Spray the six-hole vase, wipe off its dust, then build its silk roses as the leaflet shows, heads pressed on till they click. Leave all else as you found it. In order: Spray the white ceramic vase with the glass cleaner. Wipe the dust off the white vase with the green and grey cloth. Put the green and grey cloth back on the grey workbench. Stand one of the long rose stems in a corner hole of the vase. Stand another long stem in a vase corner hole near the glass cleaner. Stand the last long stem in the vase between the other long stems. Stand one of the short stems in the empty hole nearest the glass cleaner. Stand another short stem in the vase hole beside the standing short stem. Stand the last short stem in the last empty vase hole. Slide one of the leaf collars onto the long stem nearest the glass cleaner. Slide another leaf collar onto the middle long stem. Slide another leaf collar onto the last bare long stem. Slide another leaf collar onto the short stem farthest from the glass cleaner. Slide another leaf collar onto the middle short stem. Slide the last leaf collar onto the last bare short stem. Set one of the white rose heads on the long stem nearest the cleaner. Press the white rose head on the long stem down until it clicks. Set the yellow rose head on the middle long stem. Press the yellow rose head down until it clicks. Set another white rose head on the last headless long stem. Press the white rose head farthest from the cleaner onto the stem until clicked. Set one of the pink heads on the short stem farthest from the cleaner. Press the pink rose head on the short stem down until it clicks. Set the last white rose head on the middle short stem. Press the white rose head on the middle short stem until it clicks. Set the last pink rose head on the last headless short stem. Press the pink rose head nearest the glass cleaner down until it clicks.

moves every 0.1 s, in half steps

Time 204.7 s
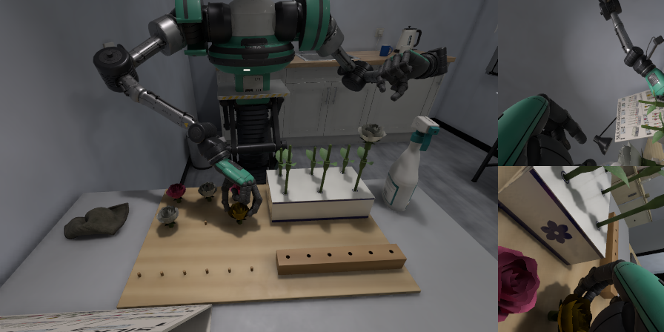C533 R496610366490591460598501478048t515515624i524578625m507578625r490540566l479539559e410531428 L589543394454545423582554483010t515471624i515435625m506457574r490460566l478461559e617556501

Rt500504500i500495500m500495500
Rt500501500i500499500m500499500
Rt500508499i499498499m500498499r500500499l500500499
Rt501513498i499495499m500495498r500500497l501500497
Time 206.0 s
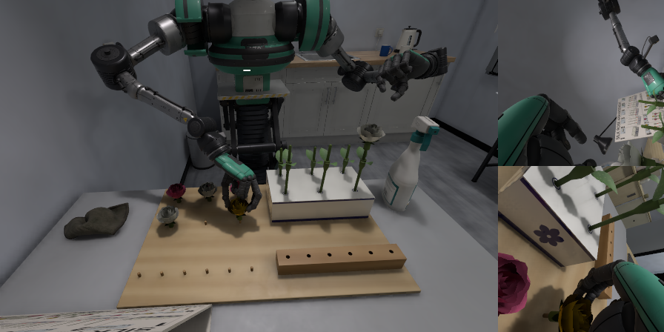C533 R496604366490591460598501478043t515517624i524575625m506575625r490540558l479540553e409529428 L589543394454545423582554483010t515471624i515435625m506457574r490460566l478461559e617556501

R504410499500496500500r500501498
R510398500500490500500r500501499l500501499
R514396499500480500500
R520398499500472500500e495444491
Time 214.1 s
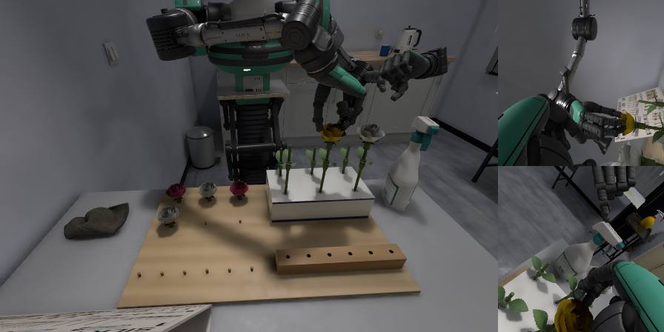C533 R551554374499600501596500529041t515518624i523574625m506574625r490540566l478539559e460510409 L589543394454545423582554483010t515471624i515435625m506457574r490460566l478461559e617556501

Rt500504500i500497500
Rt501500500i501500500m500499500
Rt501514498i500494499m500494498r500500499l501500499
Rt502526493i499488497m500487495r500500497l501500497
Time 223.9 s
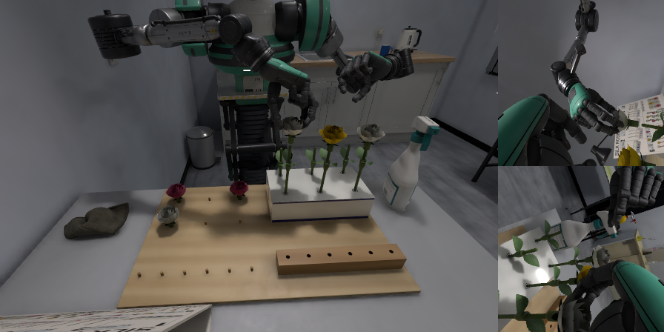C533 R528553374510591460597501526043t515518624i525576625m506576625r490543556l478542551e423510415 L566543394454545423582554483010t515471624i515435625m506457574r490460566l478461559e614558502

R500514500
R500514500
R500512500
Rt504531491i497483496
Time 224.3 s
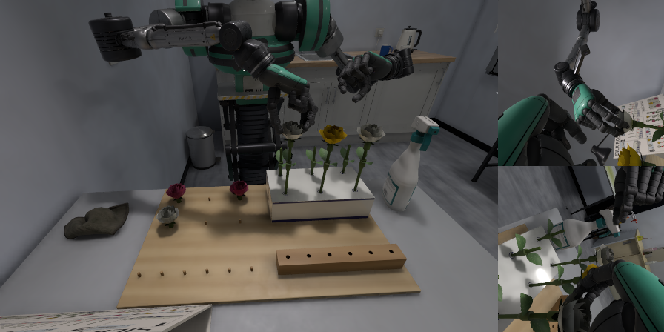C533 R528556374510591459597501526043t515518624i525576625m506576625r490543556l478542551e423511415 L566543394454545423582554483010t515471624i515435625m506457574r490460566l478461559e614558502

R498504501
hold
hold
R500510500
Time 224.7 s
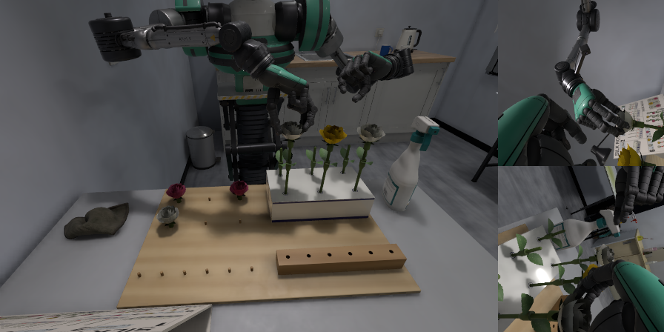C533 R528556374510591459597501526043t516518624i524576625m506576625r490543556l478542551e423511415 L566543394454545423582554483010t515471624i515435625m506457574r490460566l478461559e614558502

R500518500
R500518500
hold
hold
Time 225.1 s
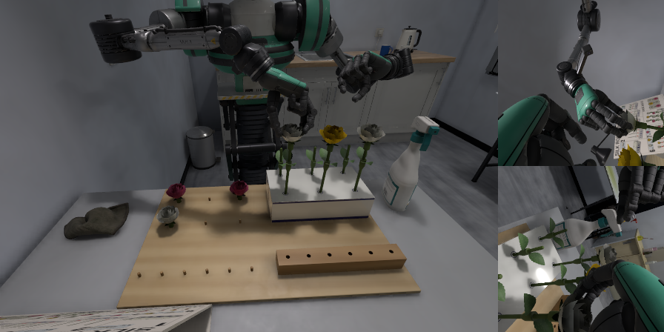C533 R528557374510591459597501526043t515518624i524575625m506576625r490543556l478542551e423512415 L565543394454545423582554483010t515471624i515435625m506457574r490460566l478461559e614558502

hold
R500504500t501516497i499492499m500492498
R498500501t501500500i500500501m500499500
R500498500507500502500t500499500i500501500m500501500
R500498497514500504500t500499500i500501500m500502500
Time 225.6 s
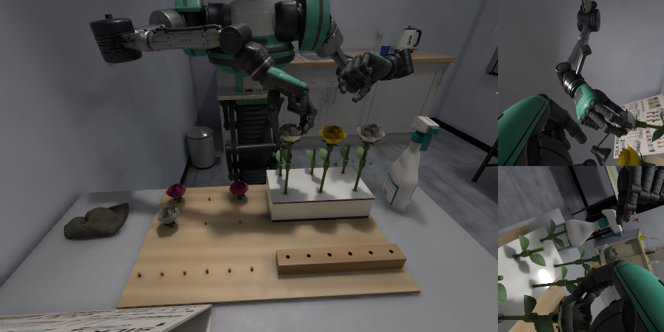C533 R528557375509592462597501526047t515515624i524577626m506577625r490543556l478542551e423512415 L565543394454545423582554483010t515471624i515435625m506457574r490460566l478461559e614558502

R501496494519498505500t500499500i500502499m500502500
R499492493525498505500t500498500i500503500m500503500
R499490493529498507500t500495500i500505500m500504500r500498504l501498502e531492487
R499490493529498507500t500497500r500499503l500499503e534490488
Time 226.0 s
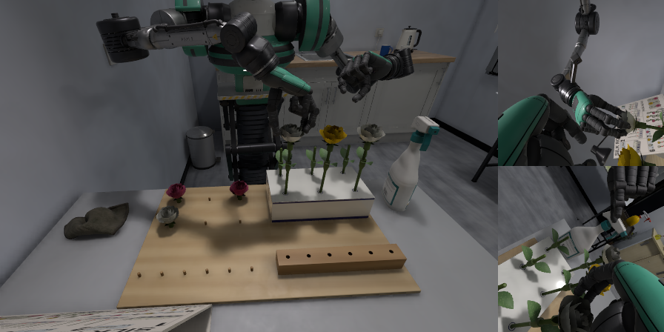C533 R528556374506597478596501527052t515513624i524580625m506580625r490543556l478542552e428511413 L566543394454545423582554483010t515471624i515435625m506457574r490460566l478461559e614558502

R496488493528498508500i500501500m500501500r500498507l501498505
R496490493528498508500t500501500r500500504
R498494494522498505500r500500504
R499496496515498503500r500500502l500500502
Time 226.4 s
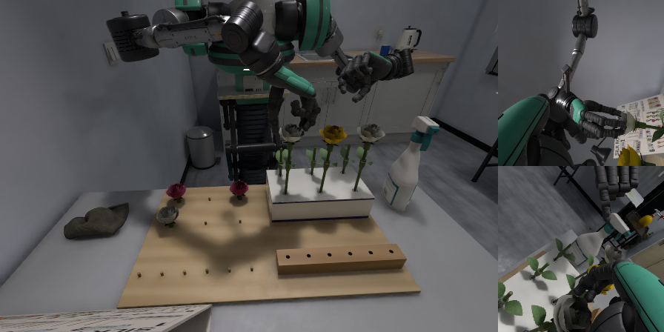C533 R527554373500600499596500529054t515512624i524581625m506581625r490541563l479540557e436511411 L566543394454545423582554483010t515471624i515435625m506457574r490460566l478461559e614558502

R499496498508498504500r500500502
Rr500500502l500500502
hold
Rr500499501
Rt500505500i500495500m500495500r500499501l501500501
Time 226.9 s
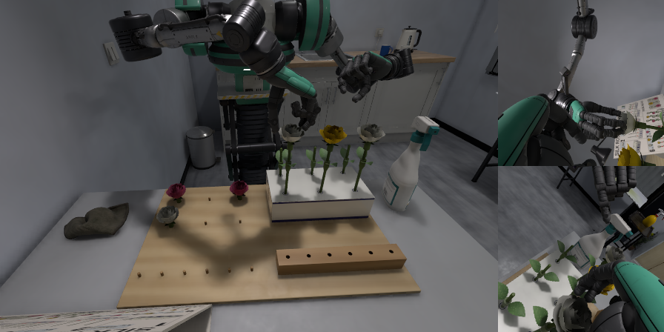C533 R527554373499600501595501530054t515512624i524581625m506581625r490541565l478539559e438510410 L566543394454545423582554483010t515471624i515435625m506457574r490460566l478461559e614558502

hold
R500500500t500505500i500495500m500495500
Rt500504500i500495500m500495500
Rt500504500i500495500m500495500
